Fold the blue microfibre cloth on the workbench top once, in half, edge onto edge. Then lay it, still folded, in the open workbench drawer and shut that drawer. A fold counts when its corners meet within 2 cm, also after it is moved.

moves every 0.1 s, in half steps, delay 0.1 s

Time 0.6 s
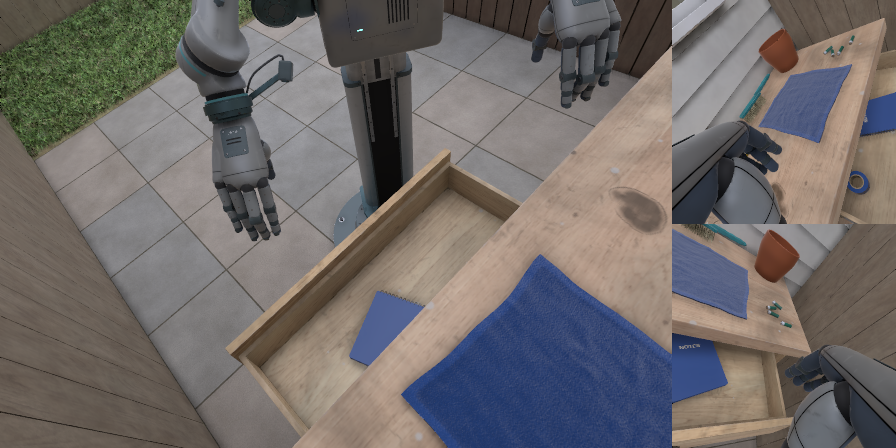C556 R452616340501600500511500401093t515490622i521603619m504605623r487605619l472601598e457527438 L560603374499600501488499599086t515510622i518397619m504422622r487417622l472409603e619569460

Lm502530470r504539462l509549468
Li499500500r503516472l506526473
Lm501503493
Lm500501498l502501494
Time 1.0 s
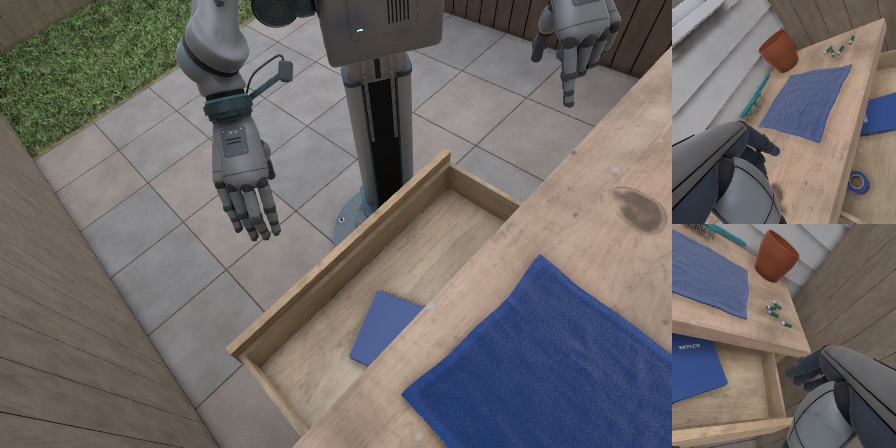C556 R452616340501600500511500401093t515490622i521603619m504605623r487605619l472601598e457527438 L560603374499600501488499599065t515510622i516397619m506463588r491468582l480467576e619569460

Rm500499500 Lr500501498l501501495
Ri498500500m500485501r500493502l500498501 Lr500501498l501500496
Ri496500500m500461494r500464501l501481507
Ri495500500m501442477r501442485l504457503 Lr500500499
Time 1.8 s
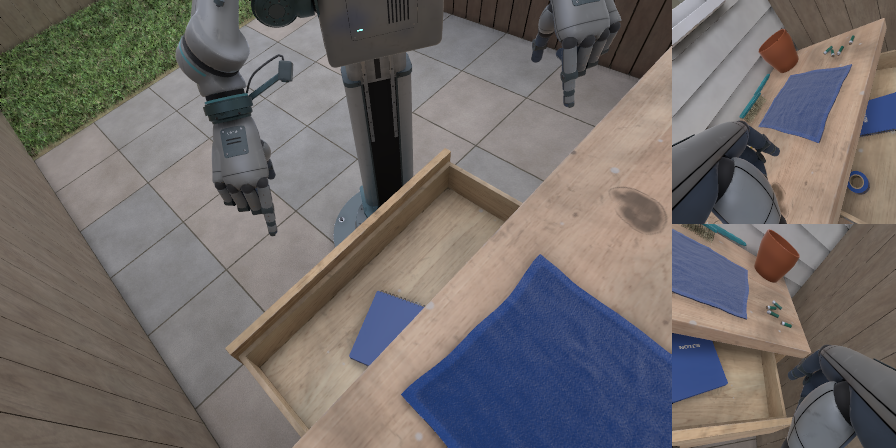C556 R452616340501600500511500401065t515490622i516603619m506538591r491534587l480536581e457527438 L560603374499600501488499599065t515510622i516397619m506464587r491469578l482467570e618569460

Rt500501500i500499500r500499495l502498495 Lt500499500i500501500
R505502496t500512500i499489503r500499497l501499498 L500502496500498500500t500488500i500511503
R511504489500498500500t500512500i499490503 L498506490t500488500
R520508480500496500500t500511500 L499514479500494500500t500489500
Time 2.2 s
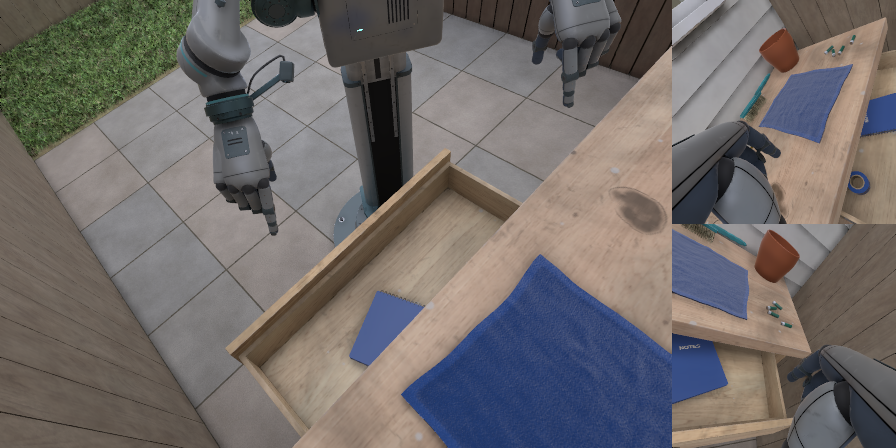C556 R453616339501600500511500401055t515496622i515598620m506537587r491532580l482532571e457527438 L559603373499600501487499599055t515504622i516403620m506464587r491469578l482467570e618569460

R531512469500494500500t500512500i500490502 L498522467500490500500t500488500i500507502
R541516461500492500500t500511500i500489502 L497528458500486500500t500489500i499507501
R545518460500492500500t500510500i500488501r500500499 L496530456500486500500t500490500i499509501
R546518459500492500500t500506500i500487501 L496528455498486501500t500494500i500511501
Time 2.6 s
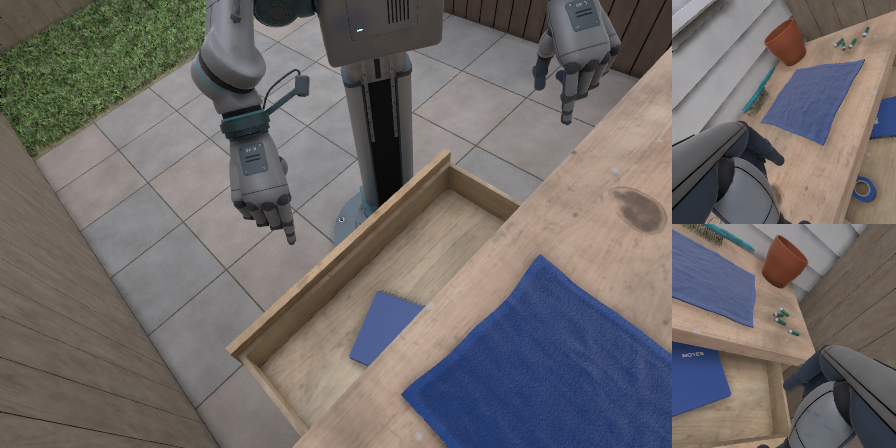C556 R460619332501600500516500401035t515510622i515585623m507537587r491531579l482532571e459529432 L559608366499600501479499598037t515490622i515412622m506464587r491469578l482467570e616566454

R546518457498492501500t500505500i500489500 L496528455498486501500t500495500i500517501
R546516457498492501500t500504500i500490500 L496528456499486498500t500496500
R546516459500492500500t500505500 L496528456499484498500t500496500i500507500
R546518457500492500500t500507500 L496528455498484501500t500494500i500503500
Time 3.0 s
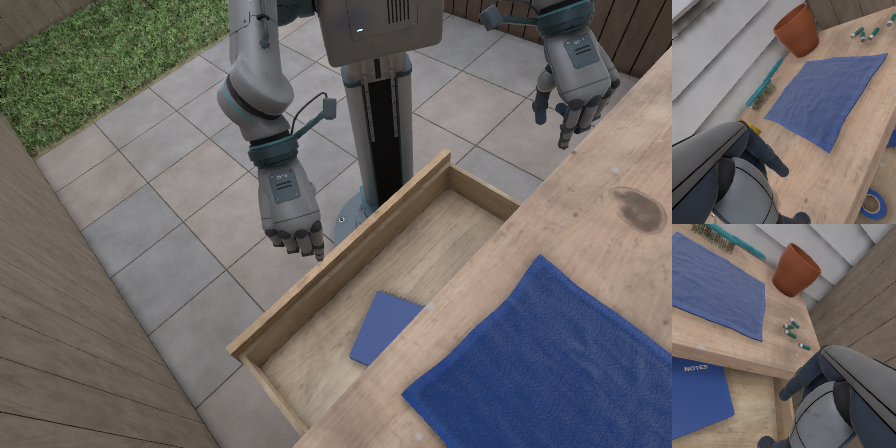C556 R470623323500600500522500403022t515517622i515571623m507537587r491532579l482532571e462534423 L558614356500600501469499595022t515483622i515429623m506464587r491469578l482467570e611562445

R546518457500492500500t500508500 L498530454498486501500t500493500
R546518459499492498500t500498500i500498500r500500498l500500499 L498530454500486500500t500503500i500502500
R546518459497492499500t500498500m500499499r500499497 L496530455500486500500t500502500i500502500m500500499r500500498l501500499
R546518457498492501500t500503500i499500500m499500500r500500499l500501500 L496528455500486500500t500496500i500499500m500500499r500500499l500500501
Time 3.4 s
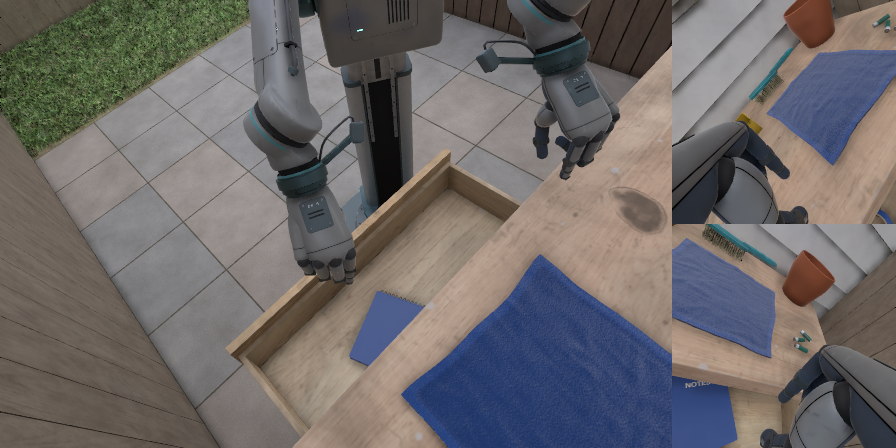C556 R480627314500600501528500404016t515521622i515569623m507537587r491532578l482532570e466541414 L557621346499600501458499591018t515480622i515431623m506464587r491469578l482467570e605560436

R546516457500492500500i500501500 L496528456497486499500i500499500m500499500l500500501
R546516457500492500500m500500501 L496528456497484499500m500500501l500500501
R546518457498492501500 L496530456500484500500
R545518460498492501500i500501500e520550467 L496528455500486500500
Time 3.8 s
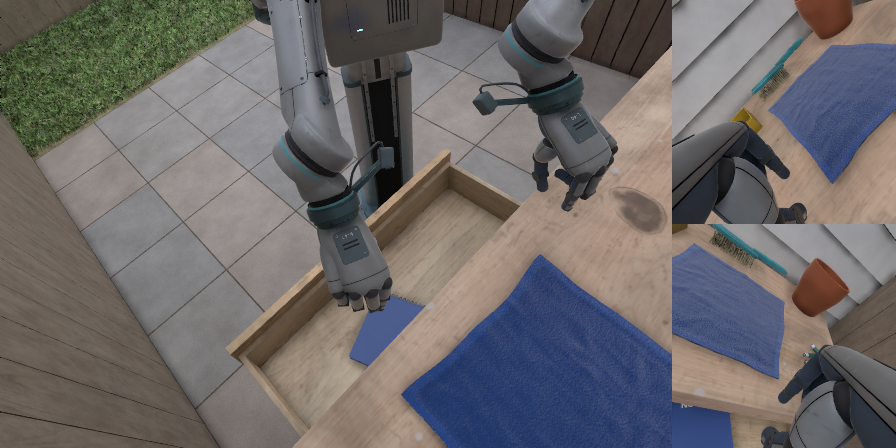C556 R490631304500600501534501406012t515525622i515569623m506536587r491532578l481533570e469550406 L556627336500600500448500585013t515475622i515431623m506463587r492469578l481468571e598561426

R546518459499492498500e518556468 L498528454497486499500
R545516460499492498500 L498528456497486499500
R543516460498492501500 L497526458500486500500
R533512468498494501500 L496520467500490500500
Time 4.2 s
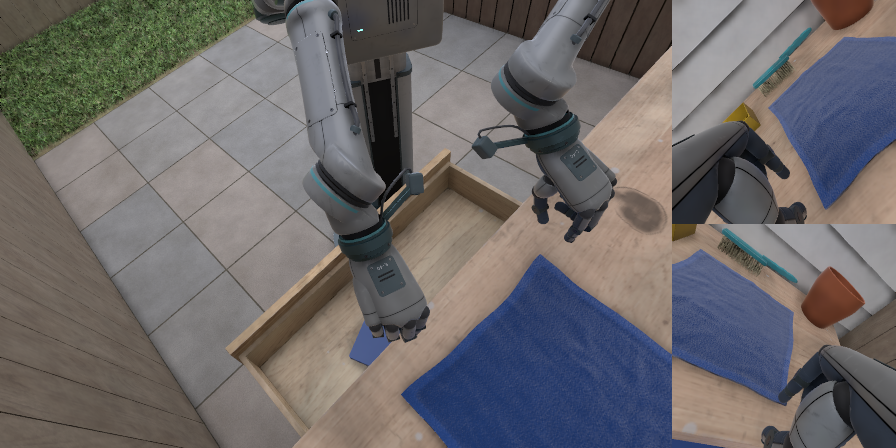C556 R500634295500600500540500408012t515525622i515570623m506536587r491532578l481533570e473562399 L555633326500600500439500579013t515475622i515431623m506464587r492469578l481468571e590564418

R524508478 L499514479500494500500
R513502489 L500508489498496501500
R505500496500498500500
R500500500
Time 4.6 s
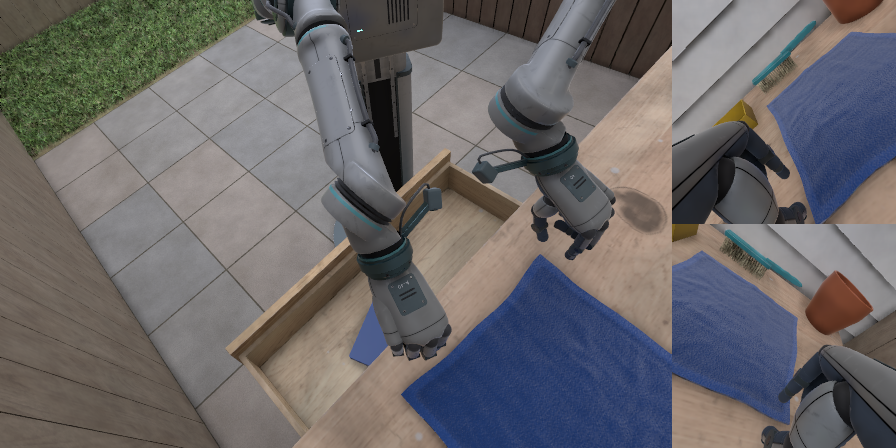C556 R504636291500600500542500409012t515526622i515570623m506536587r491532578l481533570e473571394 L555636322500600500435500576013t515475622i515431623m506464587r492469578l481468571e586567413

hold
hold
L501510497
L502524495500502500500
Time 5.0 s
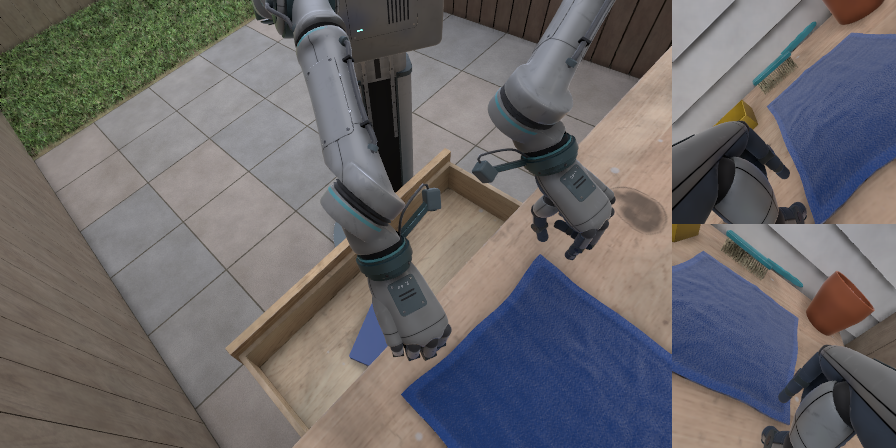C556 R504636291500600500542500409012t515526622i515570623m506536587r491532578l481533570e473572394 L555636322500600500435500576013t515475622i515431623m506464587r492469578l481468571e586567413

L505544490500504500500
L507560485500506500500
L506560487500506500500
L504546494
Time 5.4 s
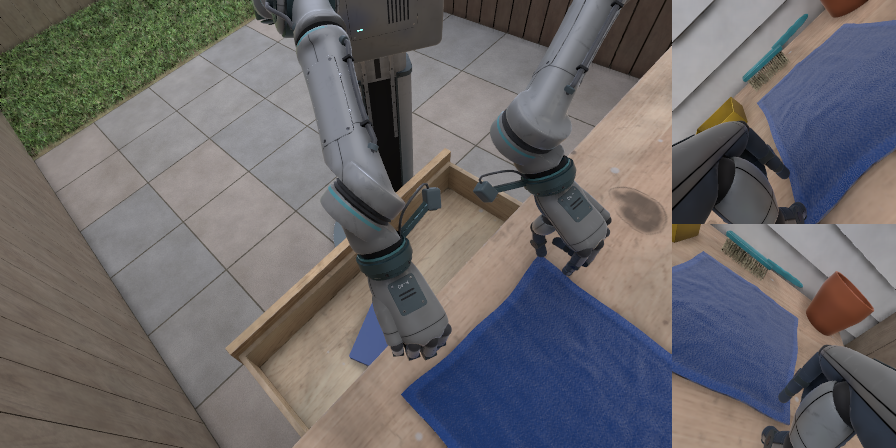C556 R504636291500600500542500409012t515526622i515570623m506536587r491532578l481533570e473571394 L556646319500600500438500578013t515475622i515431623m506464587r492469578l481468571e586571411

L502530499
L500522500
L500512500
hold
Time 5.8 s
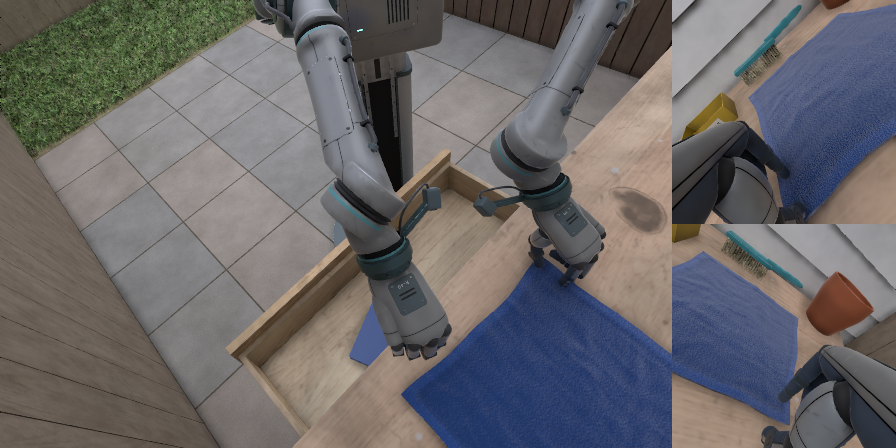C556 R504636291500600500542500409012t515526622i515570623m506536587r491532578l481533570e473571394 L556652319500600500439500579013t515475622i515431623m506464587r492469578l481468571e585575409

L500504500
hold
Lt500500499
L501504504502502499500
L505504509e513504506
L515502518500504500500
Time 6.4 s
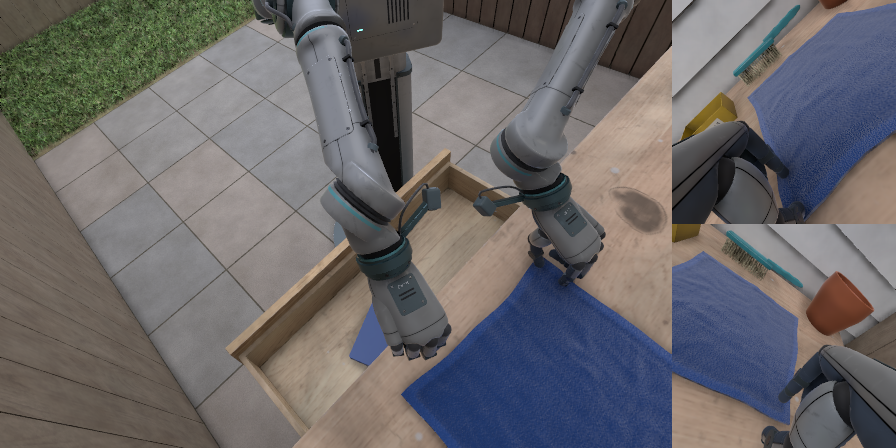C556 R504636291500600500542500409012t515526622i515570623m506536587r491532578l481533570e473571394 L556653319500600500439500579012t515474621i515430623m506464587r492469578l481468571e586575409

L524502529500508500500
L529502536500510500500t500501501
L531502537500508500500i499500500
L525502531500508500500t499501501
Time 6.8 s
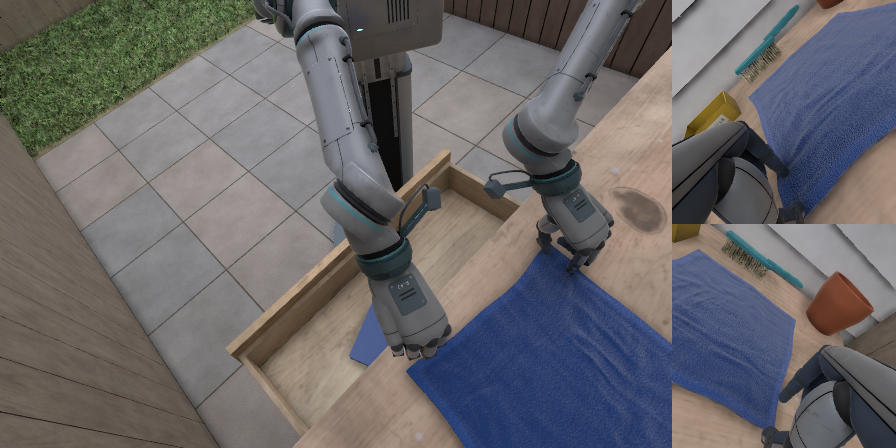C556 R504636291500600500542500409012t515526622i515570623m506536587r491532578l481533570e473571394 L561653325500600500444500583012t516474621i515430623m506464587r492469578l481468571e593574414

L517502523
L511504513502504499500i500499500
L504502505t499502501i500501500
L501502502
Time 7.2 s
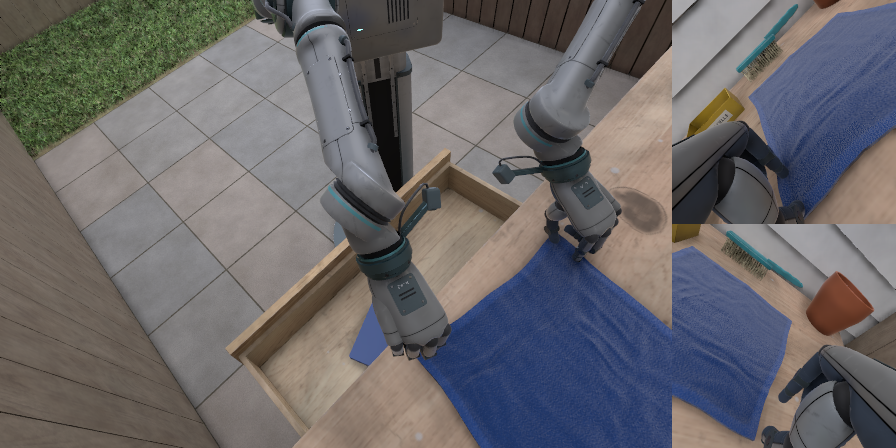C556 R504636291500600500542500409012t515526622i515570623m506536587r491532578l481533570e473571394 L565653330500600500447500585012t516473622i515430623m506464587r492469578l481468571e598573419

Lt498503501
hold
R503506497
R507516495 Li500500499
R511532489 Lt499503500
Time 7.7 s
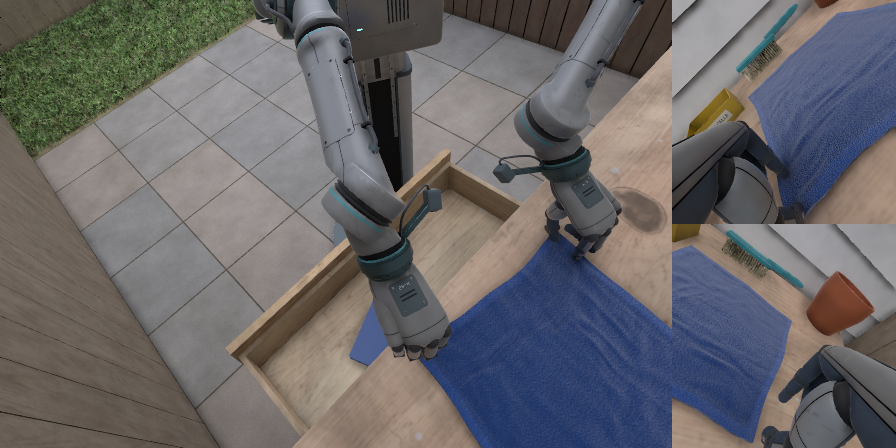C556 R504637290500600500542500409012t515526622i515570623m506536587r491532578l481533570e473572394 L565652330500600500447500585012t515474622i515430623m506464587r492469578l481468571e598573419

R518548485
R517552483 Li500501500
R514548486 Lt500501500i500499501
R510538492 L500502500
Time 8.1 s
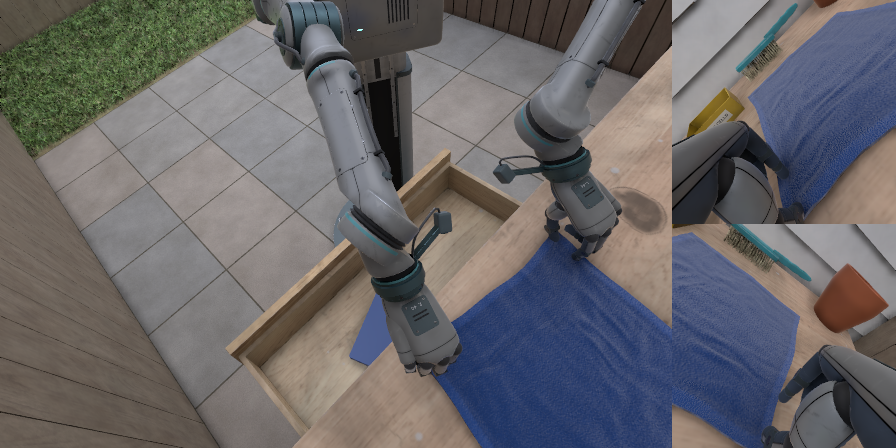C556 R508646287500600501542501409012t515526622i515570623m506536587r491532578l481533570e473583391 L565653330500600500447500585012t515475622i515431622m506464587r492469578l481468571e598573419

R505530496 Lt500498500i500498500m500500499
R501522497 Lt500496500i501500500m500500498r500500499l501500499
R501516497 Lm500501498r500500498
Li500501500
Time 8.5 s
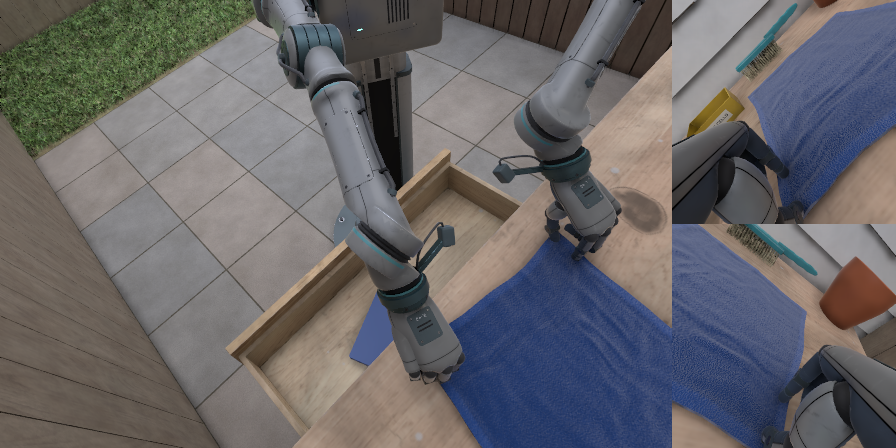C556 R509652287500600500542500409012t515526622i515570623m506536587r491532578l481533570e472591389 L565653330500600500447500585010t515472622i515430623m506464586r492469578l482468570e598573419

R500504500
hold
Lt500498500
Li500501500
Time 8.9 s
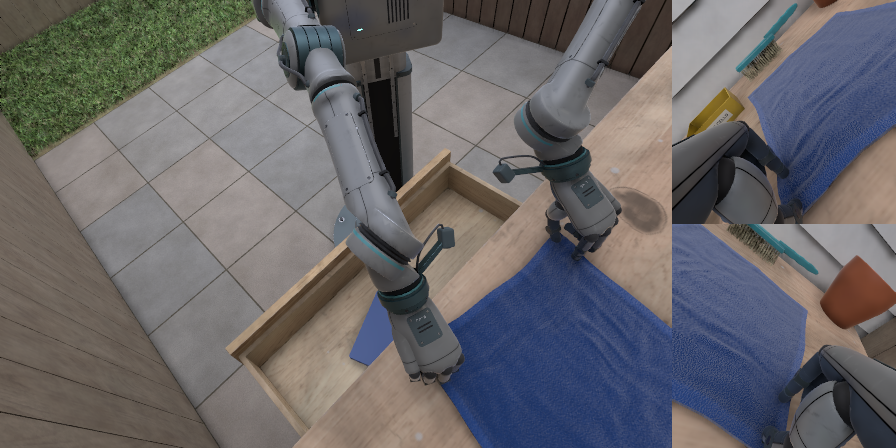C556 R509653287500600500542500409012t515526622i515570623m506536587r491532578l481533570e472591389 L565653330500600500447500585008t515471622i515431623m506465585r492469577l482468569e598573419

R499502498
R499504498
R500506500 Li500501500
Lt500499500
Rt500500499
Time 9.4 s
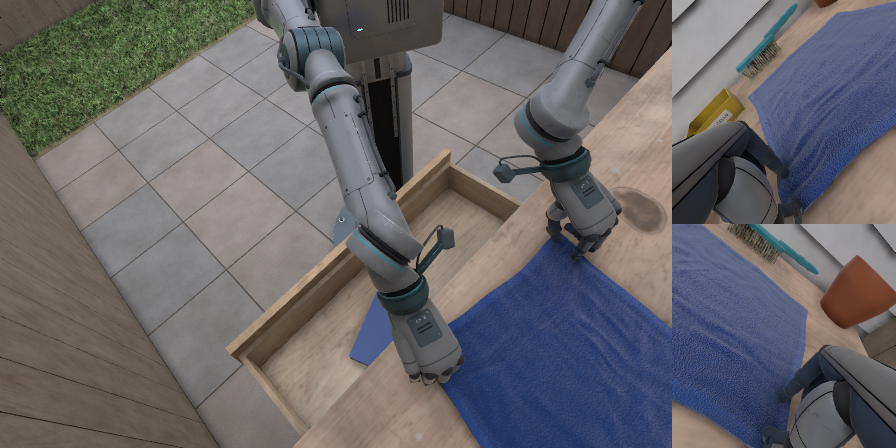C556 R508653287500600500542500409012t515526622i515570623m506536587r491532578l481533570e472592389 L565653330500600500447500585007t515470622i515431623m506465585r492469577l482468569e598573419

Li500501500
Ri500499500
Lt500499500
hold
R501504497
Li500501500
Rt500499501 Lt500499500
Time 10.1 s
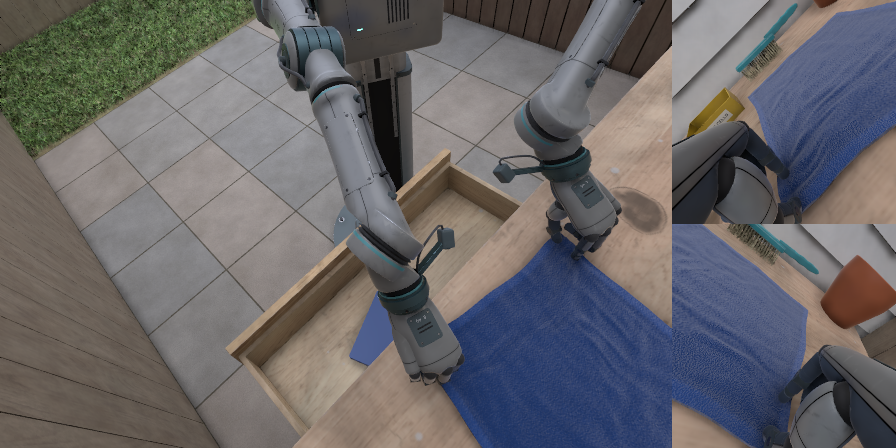C556 R509654287500600500542500409012t515526621i515569623m506536587r491532578l481533570e472592389 L565653330500600500447500585006t515469622i515432623m506465585r492469577l482468569e598573419

hold
Rt499500501
Li500501500
R500508500
R499510498
R499510498500500500500i499501499 Lt500499500
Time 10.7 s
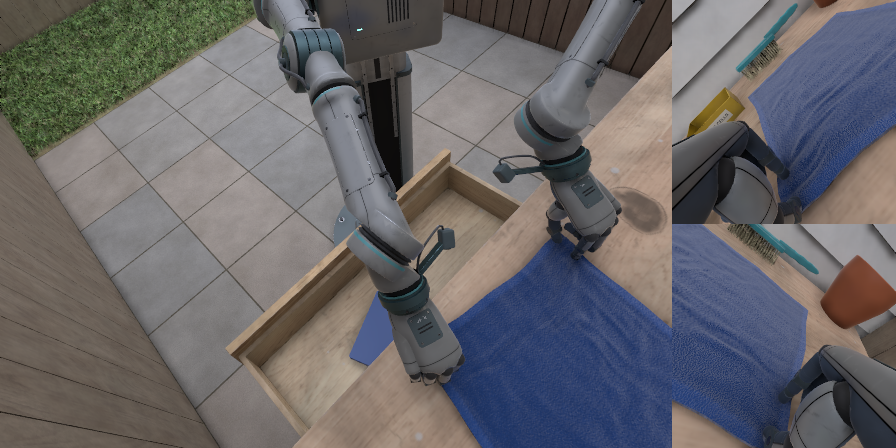C556 R509654287500600500542500409012t515526622i515569623m506536587r491532578l481533570e472592389 L565653330500600500447500585005t515469622i515432623m506465585r492469577l482468569e598573419

hold
Li500501500
Ri500499500
Ri500500501
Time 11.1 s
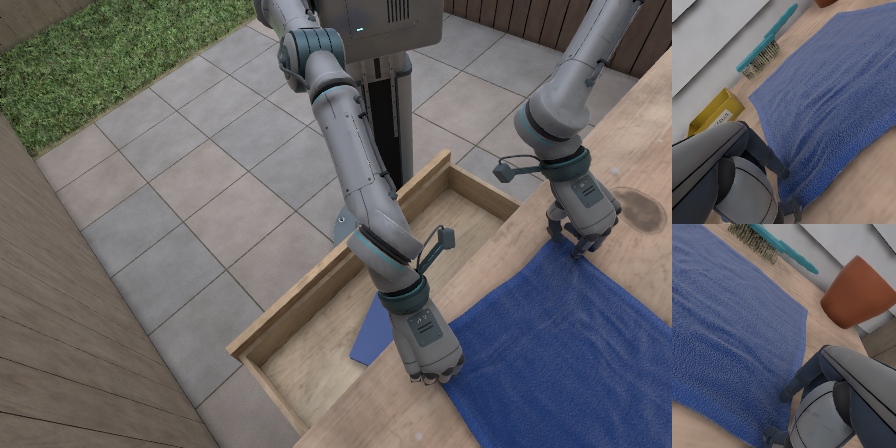C556 R509654287500600500542500409012t515526622i515570622m506536587r491532578l481533570e472593389 L565653330500600500447500585005t515468622i515432623m506465585r492469577l482468569e598573419

R502508499 L498504494
R504506500t500503499i500502500
Rt501505500i501500500m500500498r500499499l501500500 L498502494i500501500
Rr500499498 L499502496t501499500
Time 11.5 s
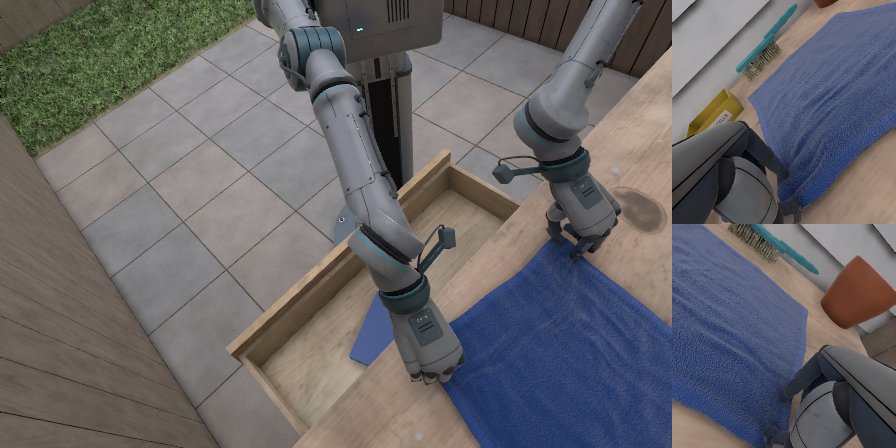C556 R509654287500600500542500409011t514526622i515570623m506536587r491532578l481533570e472592389 L564653330500600500447500585004t514468622i515433623m506465585r492469577l482468569e598573419

R502506499i500499500l501500499
hold
hold
Rt501504499i501496499 Lt501497500i500503500
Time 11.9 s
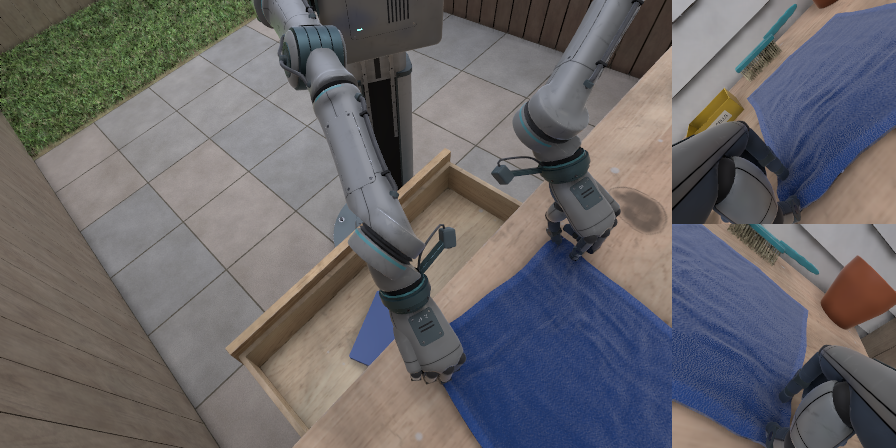C556 R509654287500600500542500409008t515530622i515570623m506536585r491531577l482532569e472591389 L564653329500600500447500585003t515467622i515433623m506465585r492469577l482468569e598573418

Rt501512496i501488498m500499498r500499497l501499499 Lt501490497i501510498m500500498r500501498l501500499
Rt502519493i502481496m500498496r500499496l501499497 Lt502483494i503519496m500502496r500501496l501501496
Rt503520492i503479495m500498496r500499496l501499496 Lt503480491i504521493m500502496r500501496l502501496
Rt502514494m500498496r500499496l502500496 Lt502483493i503518494m500502496r500501496l502501496
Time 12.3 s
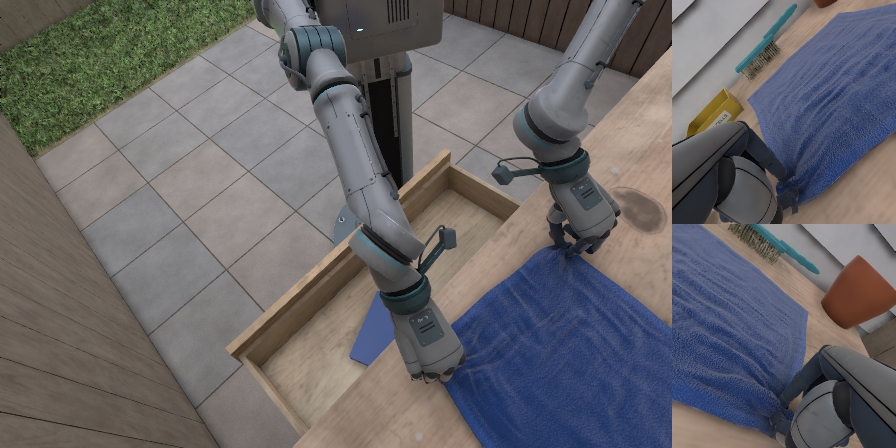C556 R509654287500600500542500409000t516541619i516558621m506535583r491530574l482531566e472592389 L564653329500600500447500585000t516460620i517443621m506465583r492469574l482468567e598573418

Rt502517494i503483494m500499496r500499496l502500496 Lt502481492i503518493m501501496r500501496l502500496
Rt502519493i503482493m500499496r500499496l501500496 Lm501501496r500501496l501500496
Rt502520493i503481493m500499496r500499496l501499496 Lt501481492i502520492m500501496r500501496l501501496
Rm500499496r500499496l500500496 Lm500501496r500501496l500501496
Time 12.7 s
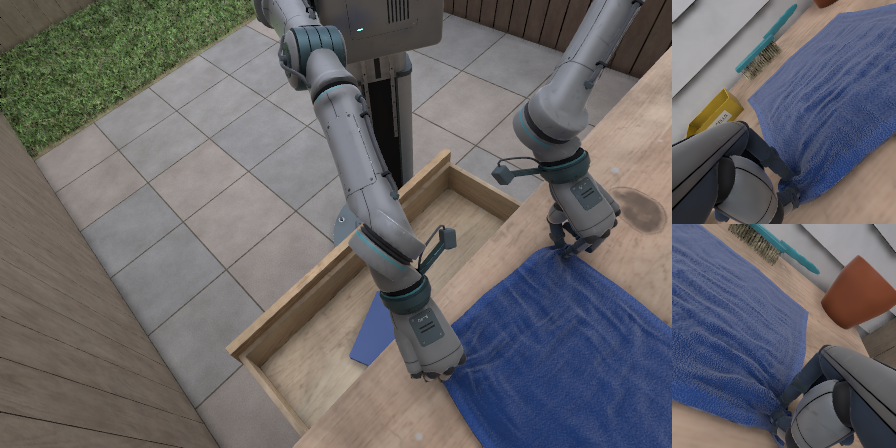C556 R509654287500600500542500409000t516543619i516558622m506534579r492529570l483531561e472592389 L564653329500600500447500585000t518458620i522443622m507467579r492471570l483469562e598573418

Rm501499496r500499496 Lm500501496r500501496l500500497
Ri504478492m501499496r500500496 Lm500501496r500501496
Rm501499496l500500499 Lm500501496r500500496l500499499
Rm500499496r500500497 Lm500501496
Rm500499496r500500497 Lm500500496
Rm500499496l501500500 L501504497r500499498l501500500
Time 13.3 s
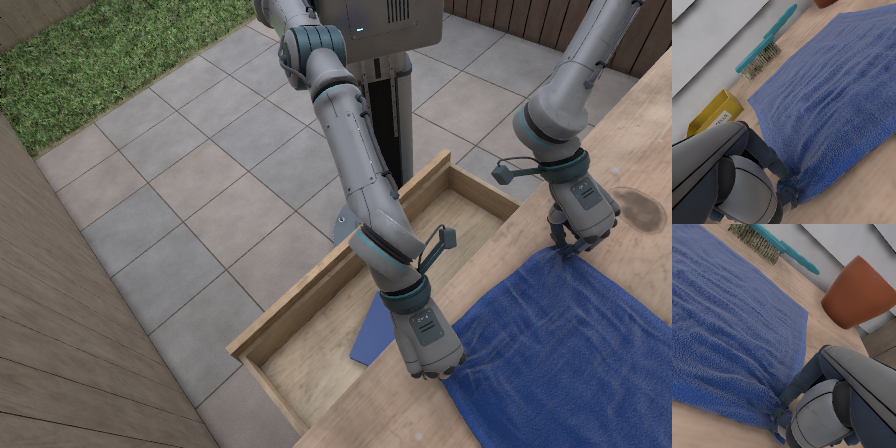C556 R509654287500600500542500409000t515544620i516560622m507533573r492528565l483531557e472591389 L564653329500600500447500585000t516457620i519442622m507468572r492471565l483469557e598573418

Rm500499496r500501498
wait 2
R500500500 L502498499
R500494500 L502492499
R501482497 L499482498
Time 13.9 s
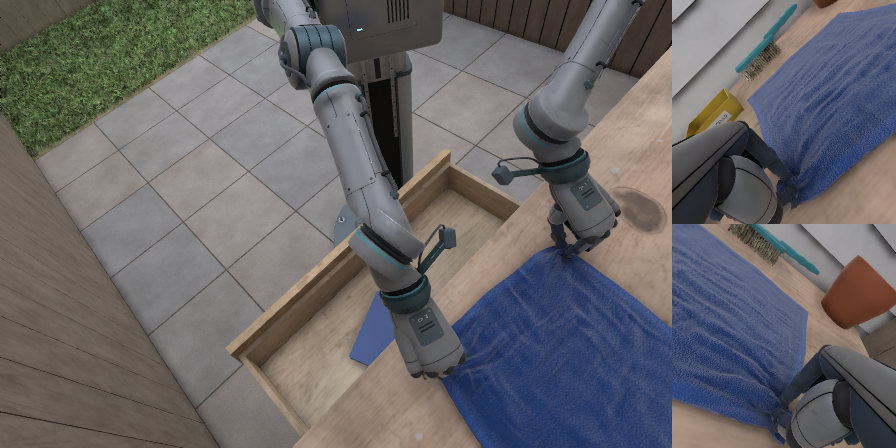C556 R509654287500600500542500409000t515544620i516560622m507533570r492529564l483531556e473591389 L564653329500600500447500585000t516457620i519442622m507467571r492471564l483469556e598573418

R501472497 L499474498
R498468501 L498470501
R499470503 L501470502
R500478500 L500478500
